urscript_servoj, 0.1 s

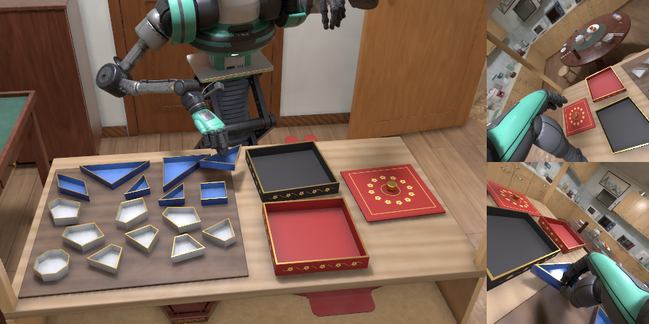R joints -3 49 -9 134 25 -57 27, 448 -201 91, 26 7 -96, 93 24 27, 0, tips 15 41 124, 23 54 125, 7 54 125, -10 41 57, -22 42 51. L joints 110 31 -57 99 74 -113 60, 460 86 474, 0 0 -100, -100 0 0, 96, tips 15 12 123, 21 -106 124, 4 -106 125, -13 -107 122, -28 -104 102. Torso joints 281. Base. Camera 1646 -591 965, -76 29 -59, 36 93 0
servoj([-0.0491, 0.8466, -0.1649, 2.3330, 0.4441, -0.9992, 0.4785]) # right
rq_move(255) # right
set_thumb([0.015, 0.041, 0.124]) # right
set_index([0.023, 0.054, 0.125]) # right
set_middle([0.007, 0.054, 0.125]) # right
set_ring([-0.010, 0.041, 0.057]) # right
set_little([-0.022, 0.042, 0.051]) # right
servoj([1.9260, 0.5426, -1.0015, 1.7365, 1.2880, -1.9716, 1.0415]) # left
rq_move(0) # left
set_thumb([0.015, 0.012, 0.123]) # left
set_index([0.021, -0.106, 0.124]) # left
set_middle([0.004, -0.106, 0.125]) # left
set_ring([-0.013, -0.107, 0.122]) # left
set_little([-0.028, -0.104, 0.102]) # left
set_torso([0.281])
set_base([0.000, 0.000, 0.0000])

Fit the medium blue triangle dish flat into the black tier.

servoj([0.0742, 0.6668, -0.3070, 2.3108, 0.1669, -1.1868, 0.6126]) # right
rq_move(254) # right
set_thumb([0.017, 0.059, 0.116]) # right
set_index([0.021, 0.044, 0.121]) # right
set_middle([0.005, 0.045, 0.120]) # right
set_ring([-0.010, 0.042, 0.056]) # right
set_little([-0.021, 0.041, 0.051]) # right
servoj([1.9257, 0.5432, -1.0008, 1.7373, 1.2887, -1.9716, 1.0420]) # left
set_base([0.000, 0.000, 0.0003])
